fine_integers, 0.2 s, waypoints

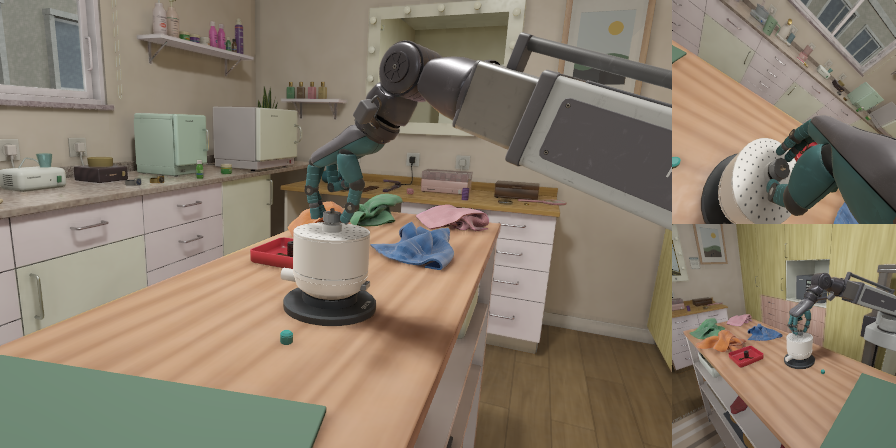R 642 -187 152, 1 0 -100, 98 -22 1, 34, tips 15 23 121, 24 72 123, 7 72 122, -8 28 70, -18 31 61. Base. Camera 368 434 284, 39 -90 -22, -92 -40 3
64249,-18710,15167,24436,19594,75,3440,1542,2264,12145,2438,7189,12290,671,7219,12244,-774,2842,6972,-1769,3091,6139,0,0,0

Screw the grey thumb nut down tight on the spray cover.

66326,-17852,15705,24434,19593,71,3441,1521,2278,12146,2339,7259,12290,669,7236,12241,-874,2943,7372,-1769,3091,6739,-4,9,0
